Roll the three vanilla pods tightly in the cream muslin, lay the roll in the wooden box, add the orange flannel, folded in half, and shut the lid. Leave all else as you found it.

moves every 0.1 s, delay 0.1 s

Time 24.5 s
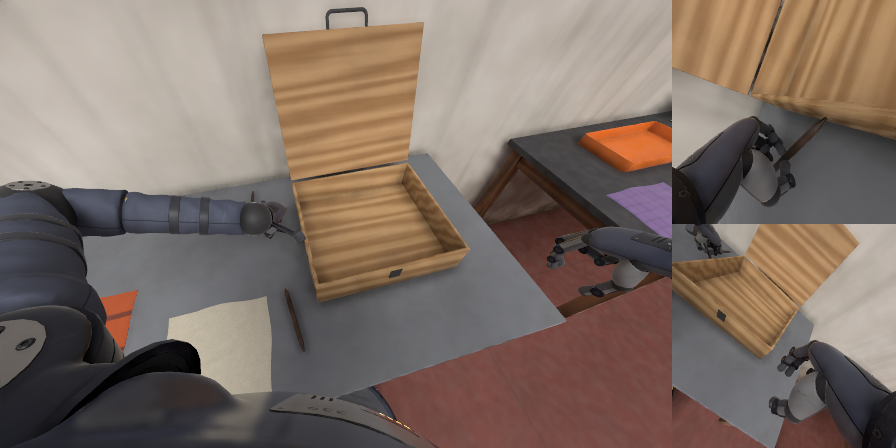C552 R605597298500600500465500594039t515520624i524574625m506574625r490540566l478539560e637564201 L455647360470595509472500404002t518466606i519443608m507455563r490457557l478458552e392569308 E515552

L506501483499480501500
L506501488499487501500
L505500494499494500500
hold
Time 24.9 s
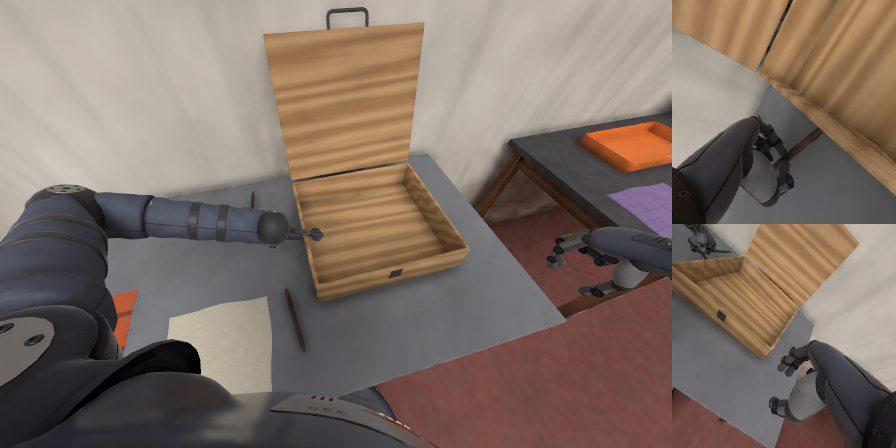C552 R605597298500600500465500594039t515520624i524574625m506574625r490540566l478539560e637564201 L456647351469595499505501400002t516466606i519443608m507455563r490457556l478458551e398574312 E515552

hold
hold
B500500503
B500500515
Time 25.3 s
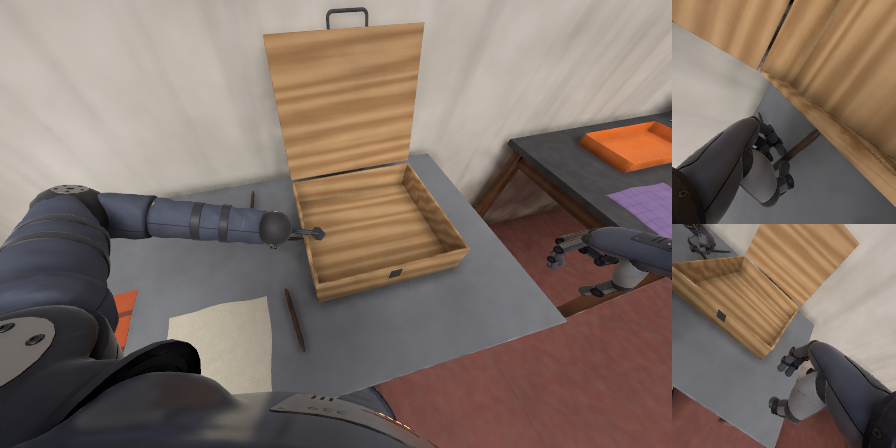C552 R605597298500600500465500594039t515520624i524574625m506574625r490540566l478539560e637564201 L457647350470595498509500400002t516466607i519443608m507455563r490457556l478458551e398574312 E515552

Lt502496498i501505497 B500500533
R499500501 L498501500t501498499i500503498 B500500549
R497499502 L496501500t501499499m500500501r500500501l501500501 B500500557
L497501500500499500500m500500502r500501502l501501502 B500500558
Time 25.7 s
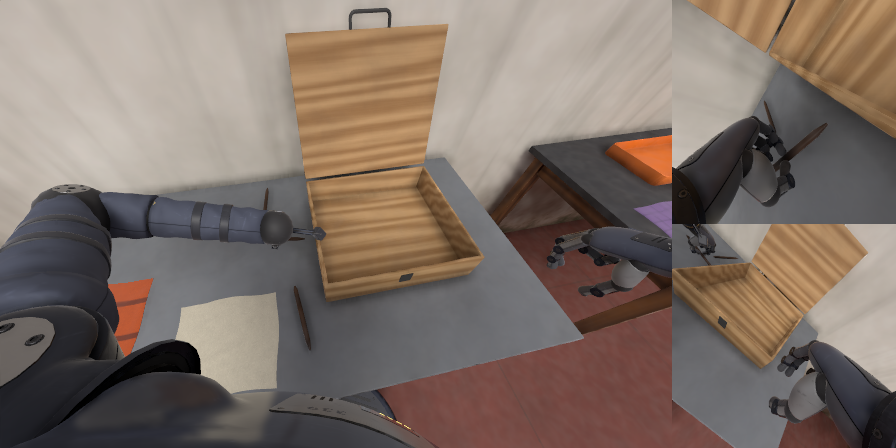C552 R605597298499600500465500594039t515520624i524574625m506574625r490540566l478539560e637564202 L457647351469595497508500400002t518466607i519444608m507455563r490457556l478458551e398574313 E515552

Lm500501503r500501503 B500500551
Ll501501502 B500500537
B500500518
R501500499 B496500503
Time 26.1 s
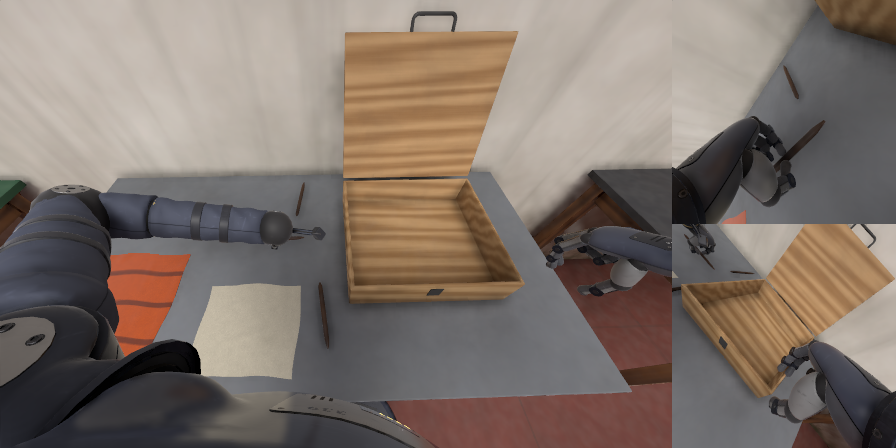C552 R605597299500600500465500594039t515520624i524574625m506574625r490540566l478539560e638563203 L457647350469595497509500400002t518467607i519444608m507456565r490458558l478459553e398574311 E515552

R501500498 L502500500 B486500496
B473500495
B462500494
L498497496501501500500 B453500493
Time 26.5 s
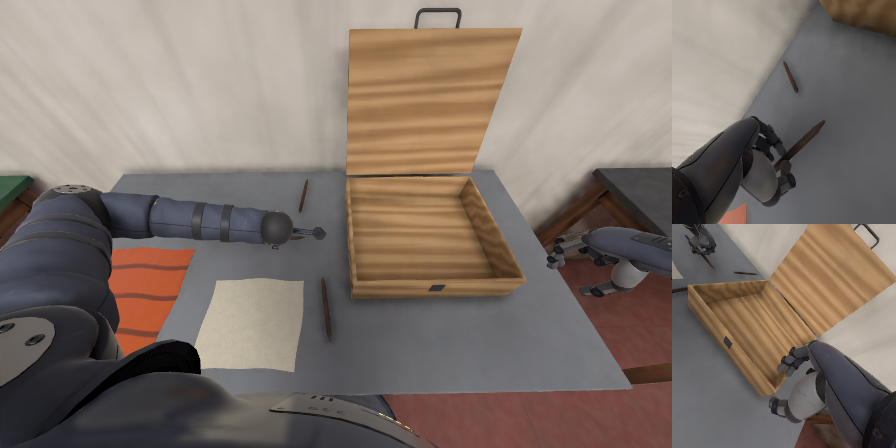C552 R605597298499600499465500594039t515520624i524574625m506574625r490540566l478539560e637564200 L457648350469595497509500400002t518467607i519444608m507456566r490458559l479460553e398574311 E515552

B445500491
B440501490
B438501489
B439501491
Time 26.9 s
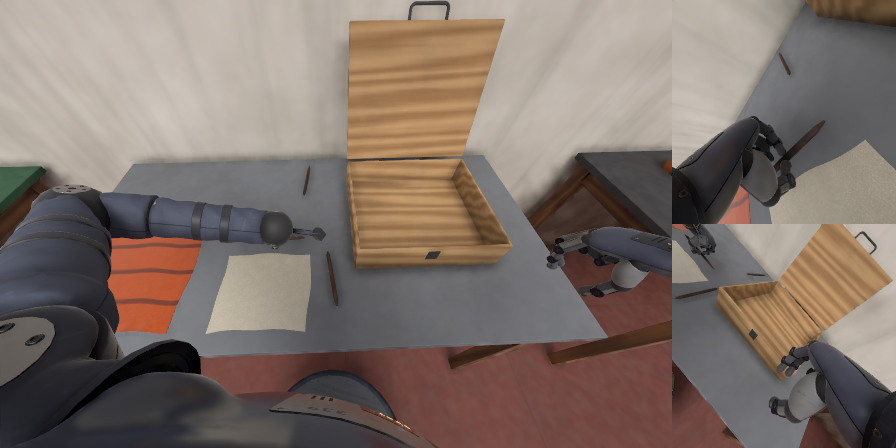C552 R605597298500600500465500594039t515520624i524574625m506574625r490540566l478539560e636564197 L457647350469595498508500400002t518467607i519444608m507456566r490458559l479460553e398574309 E515552

B442500492
B447500493
B455500492
R501501502 B466500493
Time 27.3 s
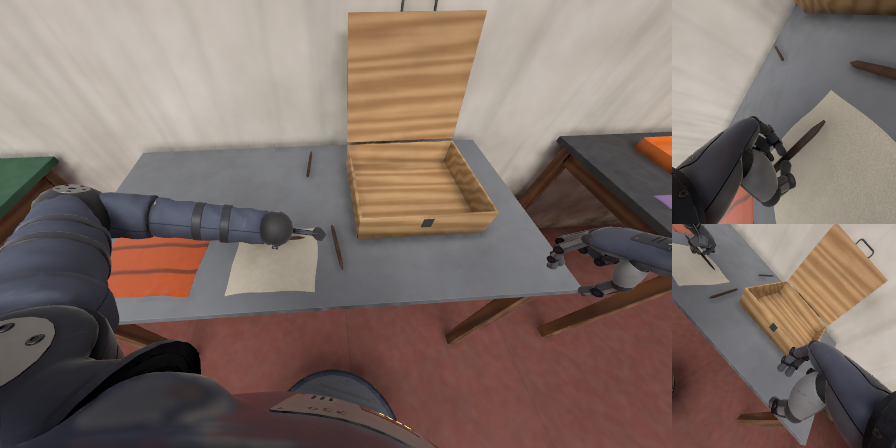C552 R605597298500600500465500594039t515520624i524574625m506574625r490540566l478539560e637564202 L457647351469595498508501400002t518467607i519444608m507456566r490458559l479460553e399574313 E515552

B478500496
B490500499
hold
hold
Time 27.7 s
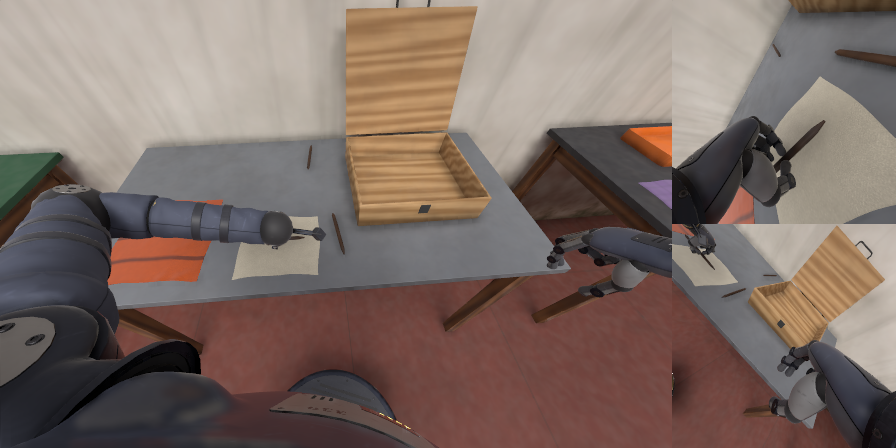C552 R605597299500600500465499594039t515520624i524574625m506574625r490540566l478539560e637564202 L457647351469595498508501400002t518467607i519444608m507456566r490458559l479460553e399574314 E515552

hold
hold
L498509497
L496520497
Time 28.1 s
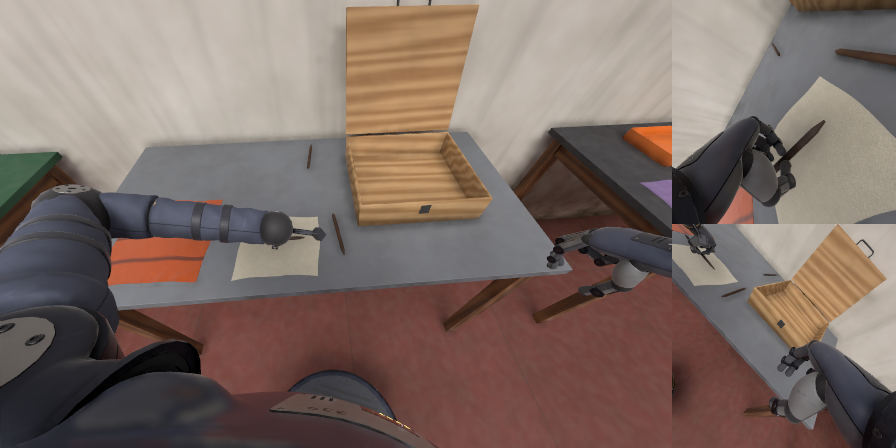C552 R605597298500600500465500594039t515520624i524574625m506574625r490540566l478539560e637564201 L457647351469595498508500400002t518467607i519444608m507456566r490458559l479460553e398574312 E515552

L496524498
L498523499
L499518499
L500512499
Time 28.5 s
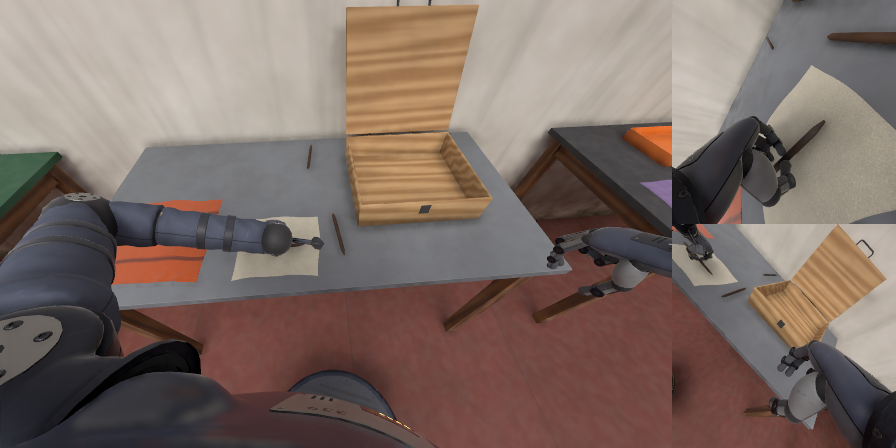C552 R605597298500600500465500594039t515520624i524574625m506574625r490540566l478539560e637564201 L455656350469595498509500400002t518467607i519444608m507456566r490458559l479460553e399578311 E515552

hold
Lt499499499m500500501
L500500500
hold
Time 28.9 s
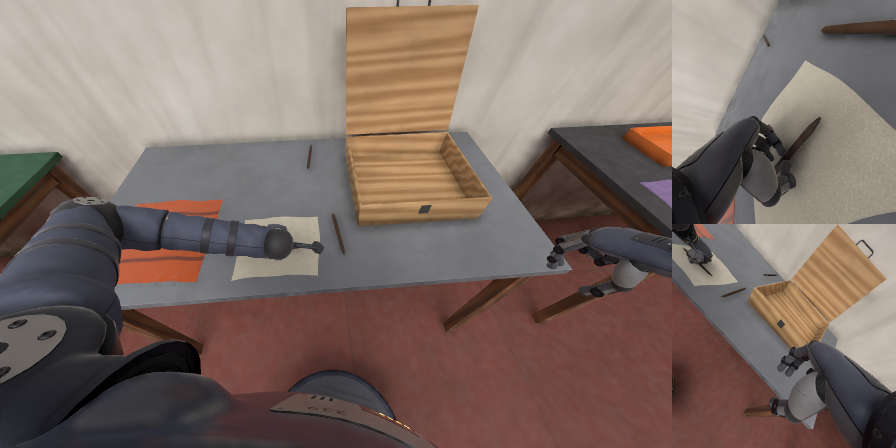C552 R605597298500600500465500594039t515520624i524574625m506574625r490540566l478539560e637564201 L455660350469595498508500400002t518467607i519443608m507456566r490458559l479460553e400580311 E515552

Li500502498
L500500500i500501500
Lt500501500i500499500
Lt501503500i500498500
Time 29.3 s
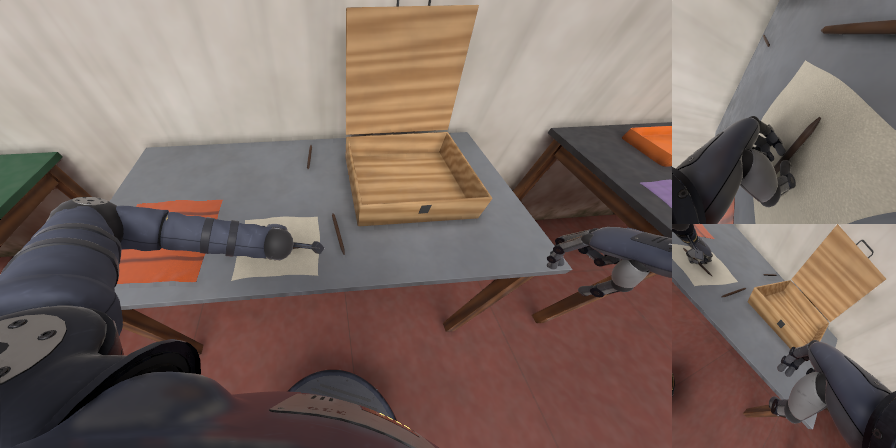C552 R605597298500600500465500594039t515520624i524574625m506574625r490540566l478539560e637564201 L455660349469595498508500400002t518467607i519443607m507456567r490458559l479460553e400580311 E515552

Lt501504501i500497500
Lt500505501i499494500m500500501r500500501l500500501
Lt499502500m500500504r500500502l500501502
Lt499500499i499496500m500500505r500499503l501502503
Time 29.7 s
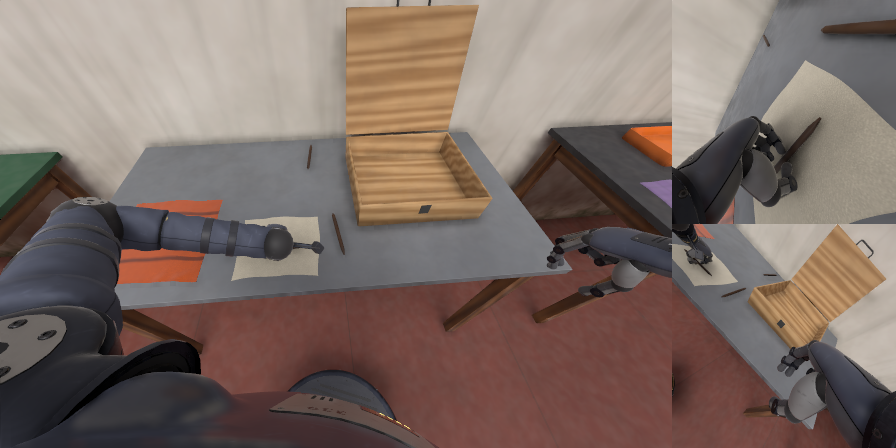C552 R605597298500600500465500594039t515520624i524574625m506574625r490540566l478539560e637564201 L455660349469595498508500400007t519470607i518440608m507456567r490458559l479460554e400580311 E515552

L500499500m500500505r500499503l501502503
L500493500m500500504r500500502l501501503
L500485501r500500502
L499476502e495486502
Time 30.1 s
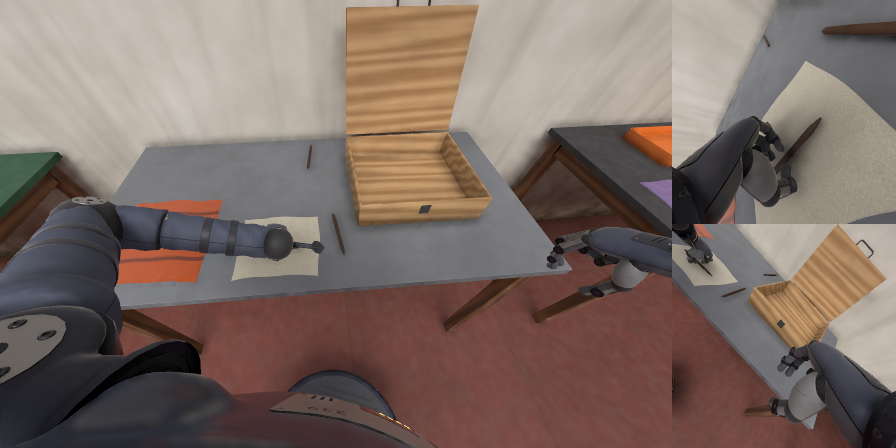C552 R605597298500600500465500594039t515520624i524574625m506574625r490540566l478539560e637564201 L456659349469595498508500400009t518471606i518436608m507457573r490458563l479462557e400579311 E515552

L499471505500499499500r500501501l500500501
L500478514503490497500r500501501
L499488523507480494500l500499501
L499495529508476492500r500501501
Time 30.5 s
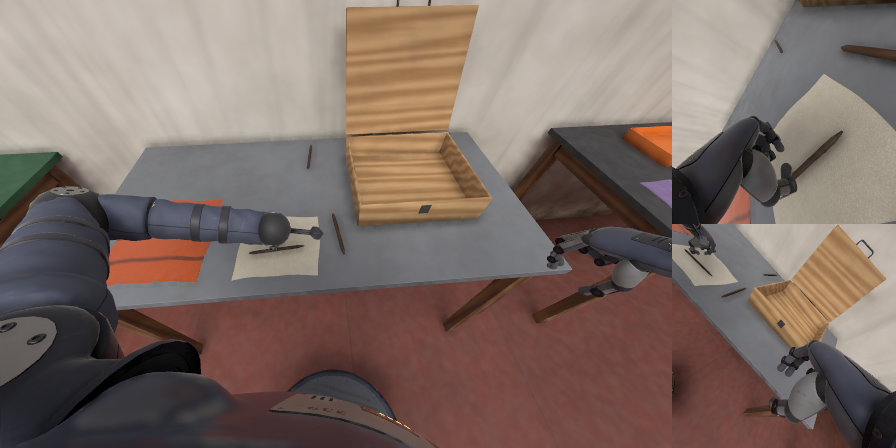C552 R605597298500600500465500594039t515520624i524574625m506574625r490540566l478539560e637564202 L455648353471596498515502401009t518471606i518436608m507457574r490458564l479462559e398575312 E515552

L499499530508476492500
L499499530509476492500r500501501
L499499531509476492500e516506509
L499499531509476493500e518505510
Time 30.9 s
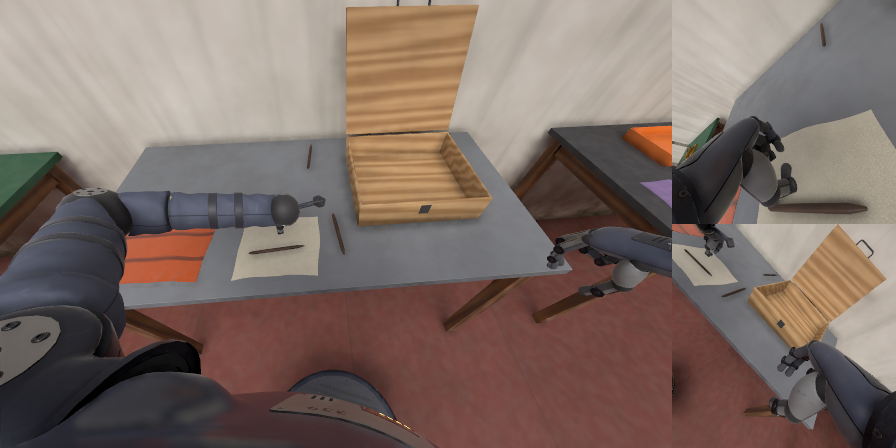C552 R605597298500600500465500594039t515520624i524574625m506574625r490540566l478539560e637564201 L455647366484599502551510414009t518471606i518436608m507457574r490459565l479461559e404578315 E515552

L499498531509476493500
L499499530509476492500
L499499530509476492500
L499499530509476492500
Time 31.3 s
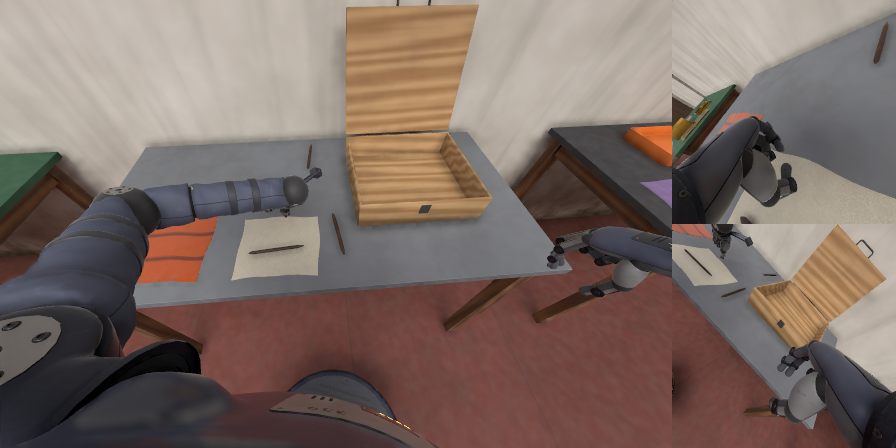C552 R605597298500600500465500594039t515520624i524574625m506574625r490540566l478539560e637564201 L455646380493599511580512441009t518471606i518436608m507457574r490460566l479461559e412581319 E515552

L499499530509476492500
L500499530509476493500e528502510
L500499530508477493500
L500499526507481493500
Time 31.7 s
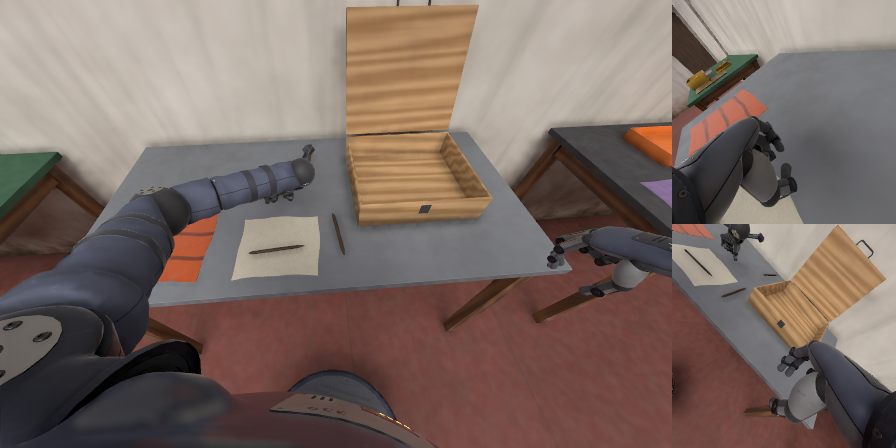C552 R605597298500600500465500594039t515520624i524574625m506574625r490540566l478539560e637564201 L455646393499598521596507471009t518471606i518436608m507457574r490460566l479461559e423584323 E515552

L500499519506485495500
L499499510504491498500
hold
hold
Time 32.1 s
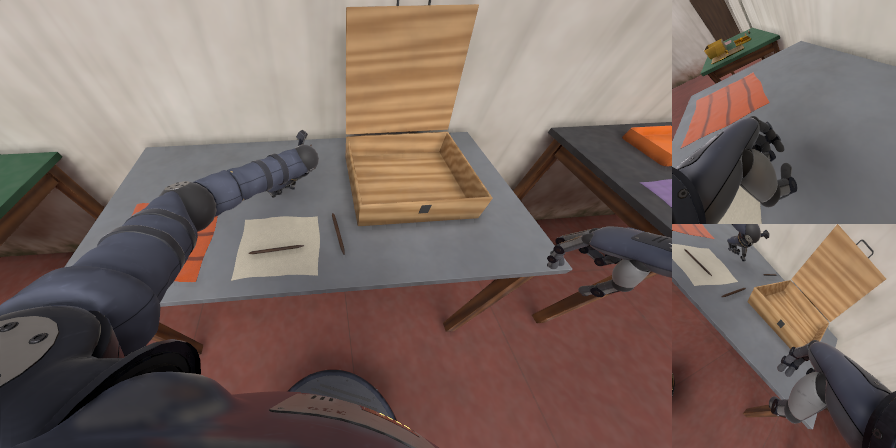C552 R605597298500600500465500594039t515520624i524574625m506574625r490540566l478539560e637564201 L455646403500595531600500499009t518471606i518436608m507457574r490460566l479461559e433584325 E515552

hold
L500500500
B507500500
B518500500
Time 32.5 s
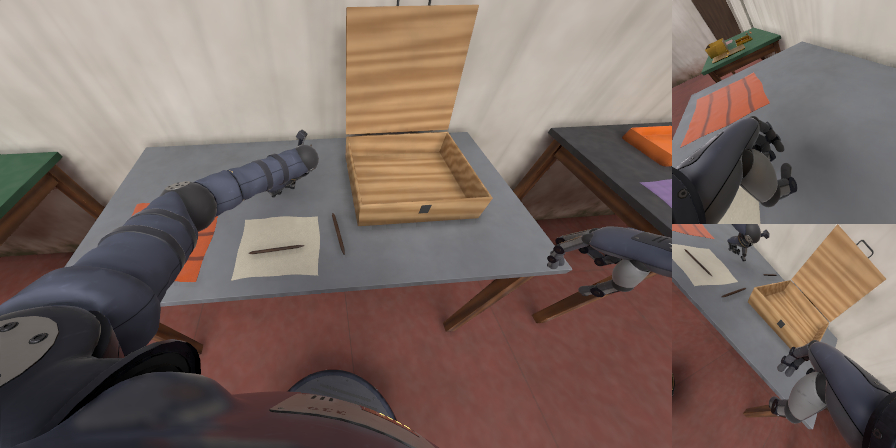C552 R605597298500600500465500594039t515520624i524574625m506574625r490540566l478539560e637564201 L455646403500595531600500500009t518471606i518436608m507457574r490460566l479461559e433584326 E515552

B530500500
B541500500
B550500500
B557500500
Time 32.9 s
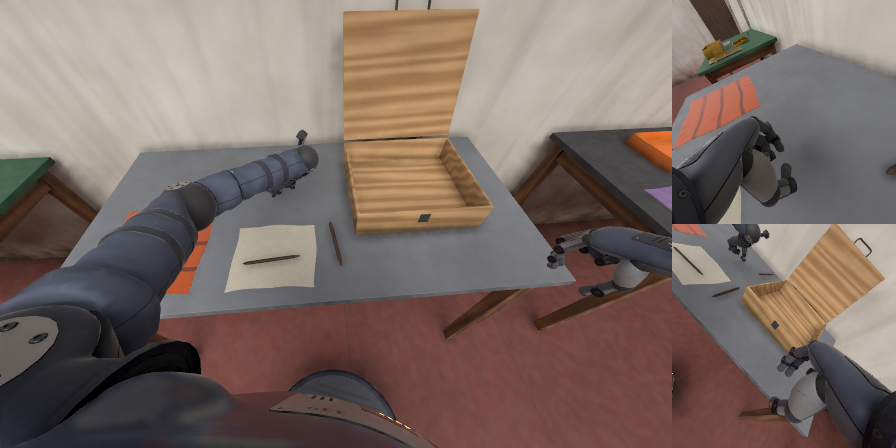C552 R605596298500600500465500594039t515520624i524574625m506574625r490540566l478539560e637564202 L455645404500595531600500499009t518471606i518436608m507457574r490460566l479461559e433584326 E515552

B561500500
B562500500
B561500500
B557500500
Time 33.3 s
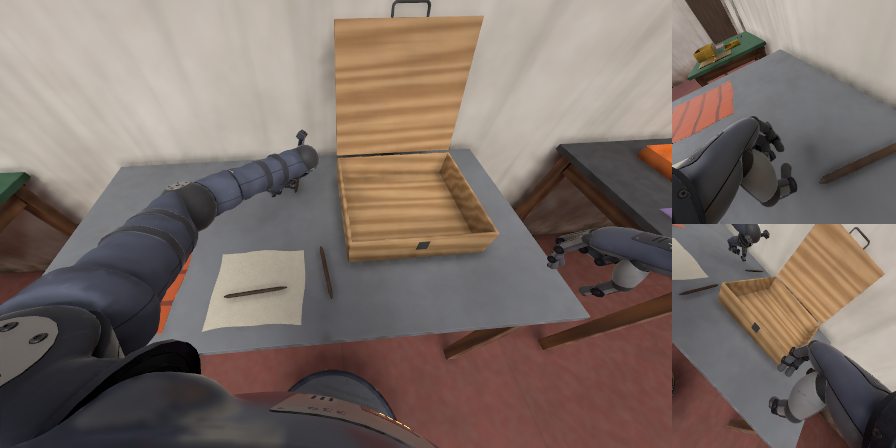C552 R605597298500600500465500594039t515520624i524574625m506574625r490540566l478539560e637564201 L455646403500595531600501499009t518471606i518436608m507457574r490460566l479461559e433584325 E515552

B550500499
B540500499
B530500500
B518500500
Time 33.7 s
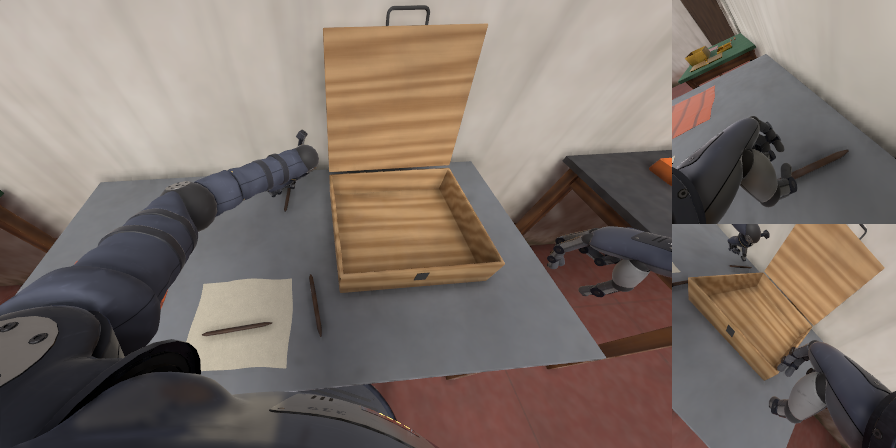C552 R605597298500600500465500594039t515520624i524574625m506574625r490540566l478539560e637564200 L455646403500595531600501500009t518471606i518436608m507457574r490460566l479461559e433584324 E515552

hold
hold
L500509497t500502500i500498500 B500500500
L501523498t499504500i499496500
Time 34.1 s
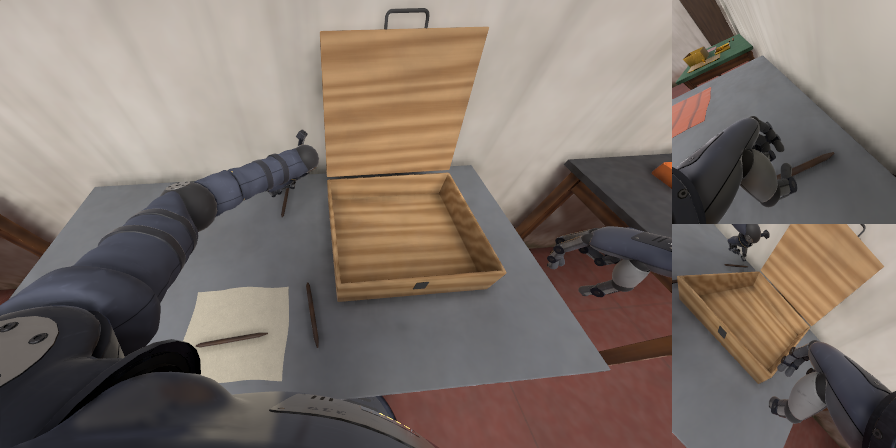C552 R605597298500600500465500594039t515520624i524574625m506574625r490540566l478539560e637564201 L455646403500595531600501500009t518471606i518436608m507457574r490460566l479461559e433584325 E515552

L502530500500501499500
L501528501
L500521499t500501500i500499500
L500512499
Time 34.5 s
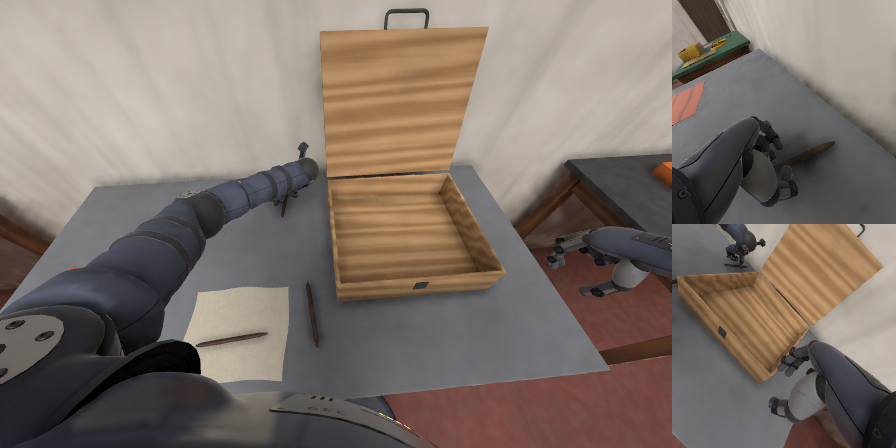C552 R605597298500600500465500594039t515520624i524574625m506574625r490540566l478539560e637564201 L455657403501595531600500499015t517474606i517432608m507457574r490460566l479461559e437589323 E515552

L500506499
hold
hold
hold
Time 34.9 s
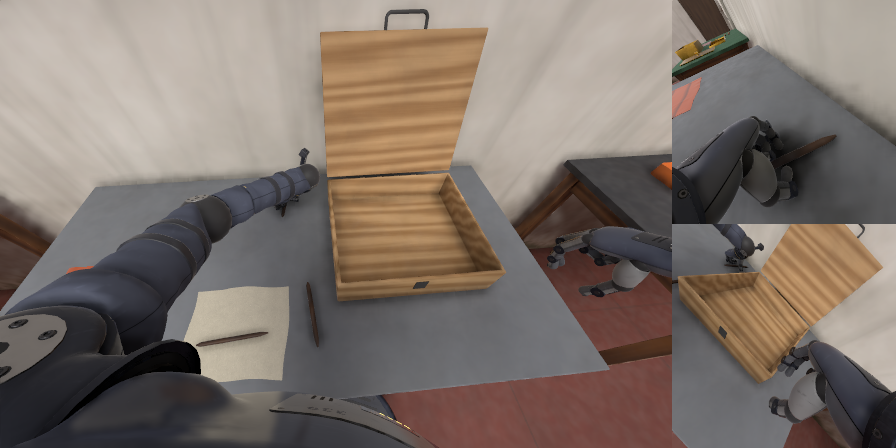C552 R605597298500600500465500594039t515520624i524574625m506574625r490540566l478539560e637564201 L455661403501595531600500499016t517475606i517432608m507457574r490460566l479461559e439591323 E515552

Lt501496500i501504500
Lt501495500i501505500
Li500505500
Li500505500
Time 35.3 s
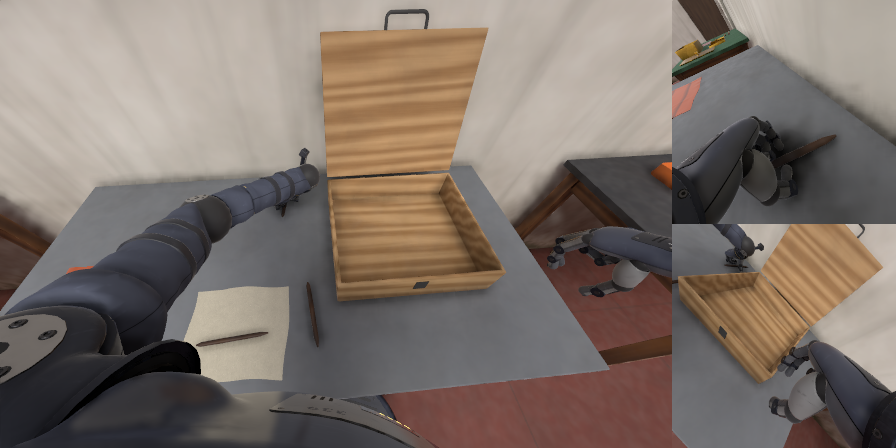C552 R605597298500600500465500594039t515520624i524574625m506574625r490540566l478539560e637564202 L455661403501595531600500499013t517473606i518433608m507457574r490460566l479461559e439591324 E515552

Li501505500
Lt500499500i501505500
Lt500497500i501505500
Lt499496500i500505500
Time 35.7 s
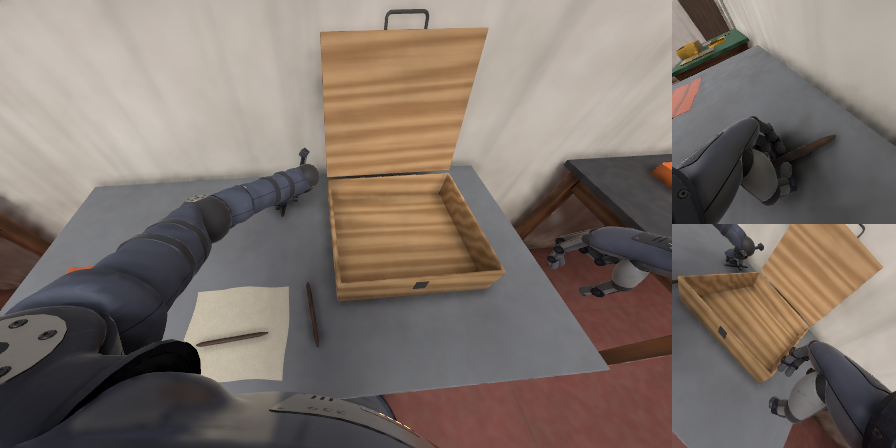C552 R605597298500600500465500594039t515520624i524574625m506574625r490540566l478539560e637564201 L455661403501595531600500499006t518469606i519440608m507457574r490460566l479461559e439591323 E515552

Li500505500
Lt500500499i500501500
Lt501499499i501503498
L500501500t501496497i501505496m500500497r500500497l500500498
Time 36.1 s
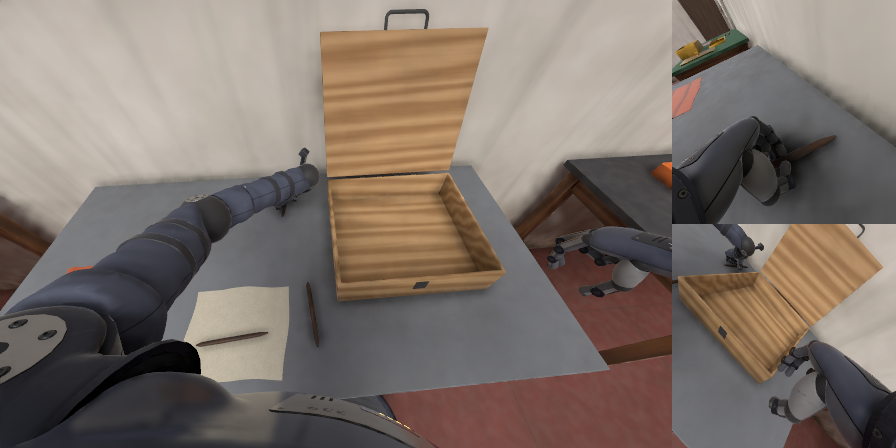C552 R605597298500600500465500594039t515520624i524574625m506574625r490540566l478539560e637564201 L455661403501595531600500499002t517467607i518444609m507457574r490460566l479461559e439591324 E515552

Lt501494497i501506496l501500497
Lm500500497r500500497
Lt500496498m500500497r500500497l501499497
Lm500500497r500500497
